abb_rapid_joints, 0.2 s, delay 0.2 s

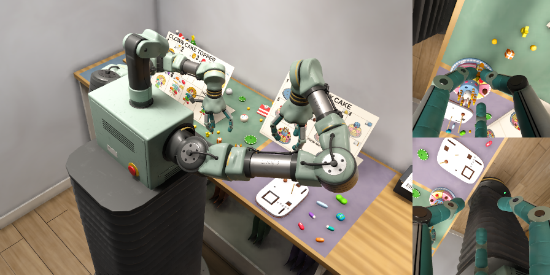R joints 131 67 -98 124 -110 134 7, 331 -330 1171, 0 0 -100, -100 -5 0, 53, tips 0 -35 147, 30 17 147, -30 18 146. L joints 73 25 -78 114 -139 117 109, 411 50 924, -4 -10 -99, 49 87 -10, 41, tips 0 7 146, 11 -9 149, -56 -33 147. Torso joints 385. Base. Camera -528 -752 2018, 54 49 -68, 70 -72 4
T_ROB_R: MoveAbsJ [131.3,67.2,-97.8,123.5,-109.6,134.2,6.9], vmax, fine, tool0;
T_ROB_R: g_MoveTo 53.4;
T_ROB_R: Set_thumb [0.0,-34.7,146.6];
T_ROB_R: Set_index [30.2,17.0,147.0];
T_ROB_R: Set_middle [-29.9,17.7,146.4];
T_ROB_L: MoveAbsJ [73.2,25.2,-77.8,114.5,-138.6,116.9,108.5], vmax, fine, tool0;
T_ROB_L: g_MoveTo 41.2;
T_ROB_L: Set_thumb [0.0,6.6,146.4];
T_ROB_L: Set_index [10.9,-8.7,149.1];
T_ROB_L: Set_middle [-56.5,-32.6,146.6];
Set_torso [385.3];
Set_base [0.0,0.0,0.0];

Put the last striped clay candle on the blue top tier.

T_ROB_R: MoveAbsJ [131.3,67.1,-97.7,123.6,-109.5,134.2,7.1], vmax, fine, tool0;
T_ROB_R: g_MoveTo 53.1;
T_ROB_R: Set_thumb [0.0,-34.5,146.6];
T_ROB_R: Set_index [30.3,17.0,147.0];
T_ROB_R: Set_middle [-30.1,17.9,146.4];
T_ROB_L: MoveAbsJ [73.1,10.2,-76.1,101.6,-141.3,118.7,120.8], vmax, fine, tool0;
T_ROB_L: g_MoveTo 26.6;
T_ROB_L: Set_thumb [0.0,3.3,145.1];
T_ROB_L: Set_index [7.3,-4.2,147.3];
T_ROB_L: Set_middle [-56.4,-32.5,146.7];
Set_base [0.1,-0.1,0.0];
